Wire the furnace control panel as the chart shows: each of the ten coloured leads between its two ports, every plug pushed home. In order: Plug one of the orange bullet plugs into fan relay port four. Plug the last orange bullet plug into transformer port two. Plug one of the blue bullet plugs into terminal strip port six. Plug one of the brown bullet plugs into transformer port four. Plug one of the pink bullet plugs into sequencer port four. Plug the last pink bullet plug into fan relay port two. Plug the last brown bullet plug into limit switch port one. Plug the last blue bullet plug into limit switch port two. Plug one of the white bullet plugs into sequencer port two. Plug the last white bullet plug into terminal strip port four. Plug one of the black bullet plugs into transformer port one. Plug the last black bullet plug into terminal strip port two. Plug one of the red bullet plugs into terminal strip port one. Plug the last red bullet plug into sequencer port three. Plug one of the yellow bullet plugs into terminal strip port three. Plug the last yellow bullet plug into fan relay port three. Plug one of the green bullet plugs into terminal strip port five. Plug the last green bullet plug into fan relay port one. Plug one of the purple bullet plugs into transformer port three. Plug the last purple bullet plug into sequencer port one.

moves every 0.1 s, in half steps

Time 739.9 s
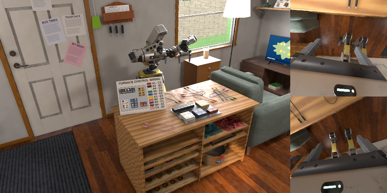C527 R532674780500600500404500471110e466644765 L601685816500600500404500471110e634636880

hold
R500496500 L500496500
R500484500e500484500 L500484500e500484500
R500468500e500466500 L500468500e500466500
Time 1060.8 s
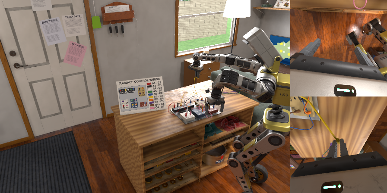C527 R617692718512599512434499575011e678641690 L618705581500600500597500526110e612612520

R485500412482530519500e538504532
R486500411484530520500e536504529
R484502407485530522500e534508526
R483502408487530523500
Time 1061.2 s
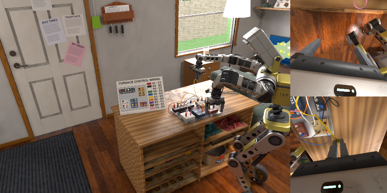C527 R613692699498600500452499588011e686643697 L618705580500600500597500526110e612612520

R484500410487528523500
R484502410489528524500
R484502410489530524500
R484500410490530525500
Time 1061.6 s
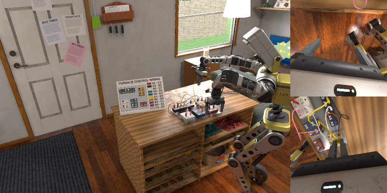C527 R610692679479598494473500596011e691646700 L618705581500600500597500526110e612611520

R485500412493528526500e508508504
R484500410495528525500e496500498
R484500410495530525500
R484500410498530526500
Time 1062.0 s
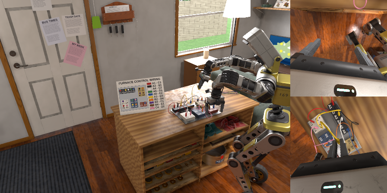C527 R607692660460592498494499600011e690647700 L618705581500600500597500526110e612612520

R484502410499530524500
R484508410499528524500
R484516415500528526500
R488534427503530527500
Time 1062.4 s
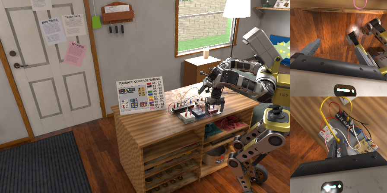C527 R604694641444582509515500599011e681650693 L618705581500600500597500526110e612612520

R489556440505530526500
R492576459507530524500
R496586479505528523500e474556457
R499594491503516515500
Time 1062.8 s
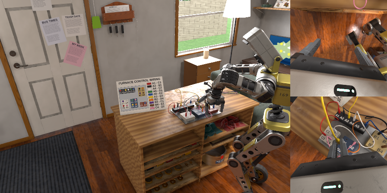C527 R602711633434571525536500593011e673661683 L618705580500600500597500526110e612612520

R501594497502506506500
R500576500
R500552500
R500530500
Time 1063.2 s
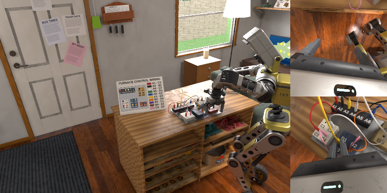C527 R602726633434571526537500593011e674671680 L618705580500600500597500526110e612612520

R500518500
R500508500
Re497494499
hold
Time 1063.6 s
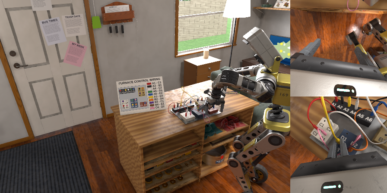C527 R602727633434570526537500593011e674671679 L618705581500600500597500526110e612611520

R500500500
hold
hold
hold
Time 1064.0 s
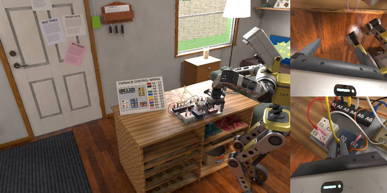C527 R602727633434570526537500593011e674671679 L618705581500600500597500526110e612611520

hold
hold
hold
hold
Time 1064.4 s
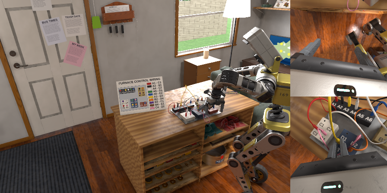C527 R602727633434571526537500593011e674671679 L618705581500600500597500526110e612611520

hold
hold
hold
R500506500
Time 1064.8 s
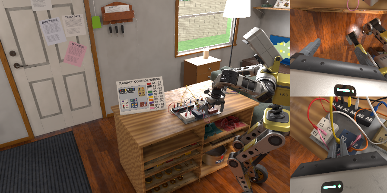C527 R602727633434570526537500593011e674671679 L618705581500600500597500526110e612611520

R500512500
R500516500
R500516500
R500518500
